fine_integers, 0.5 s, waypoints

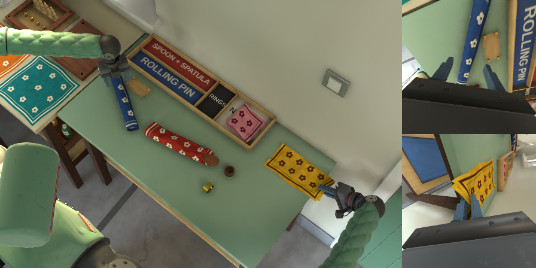R 865 -459 15, 0 85 -53, 0 53 85, 10. L 680 408 131, 0 -1 -100, 86 -50 0, 70. Base. Camera 16 -562 1809, 36 30 -88, 64 -77 0
86452,-45908,1520,48,27461,15226,1012,68042,40833,13096,27175,15618,-52,6969,0,0,0

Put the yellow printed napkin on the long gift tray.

86472,-46403,1205,50,27541,15259,0,68026,40880,13087,27164,15612,-59,6969,9,-42,-4
